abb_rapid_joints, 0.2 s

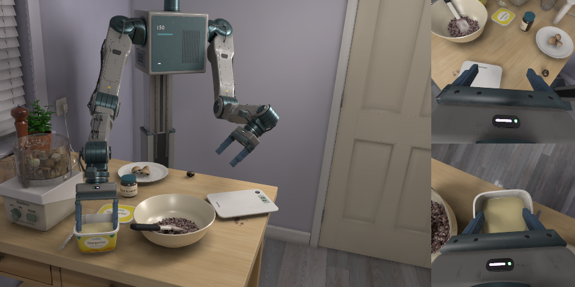R joints 47 22 37 15 -56 -1, 809 -535 67, 47 -15 -87, -29 -96 0, 86. L joints 38 -13 65 38 -98 101, 680 -44 159, -6 -74 -67, -100 8 0, 110. Torso joints 937. Camera 1822 -745 691, -82 47 -34, 48 88 5
T_ROB_R: MoveAbsJ [47.5,21.7,36.7,14.6,-56.4,-0.6], vmax, fine, tool0;
T_ROB_R: g_MoveTo 85.7;
T_ROB_L: MoveAbsJ [38.4,-12.8,64.8,38.1,-98.3,100.6], vmax, fine, tool0;
T_ROB_L: g_MoveTo 110.0;
Set_torso [937.4];

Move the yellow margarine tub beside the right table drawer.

T_ROB_R: MoveAbsJ [45.8,22.4,42.9,14.9,-60.8,0.7], vmax, fine, tool0;
T_ROB_R: g_MoveTo 90.7;
T_ROB_L: MoveAbsJ [38.3,-12.8,65.1,38.2,-98.5,100.7], vmax, fine, tool0;
